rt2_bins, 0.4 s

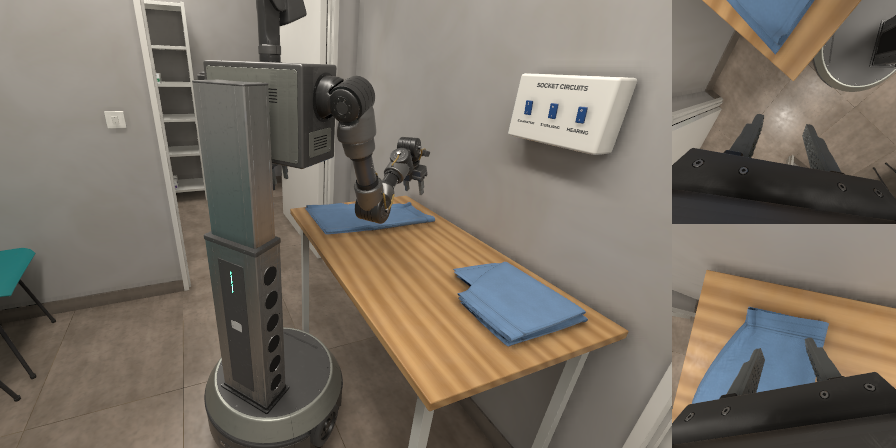R 559 -321 930, 39 -9 -91, -21 -98 0, 57. L 351 221 931, 17 -4 -99, -96 20 -17, 55. Base. Camera -816 -723 1397, 79 45 -41, 50 -86 3

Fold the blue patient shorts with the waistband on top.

0 128 128 128 128 128 128 122 128 128 128 128 128 128 127 128 128 84
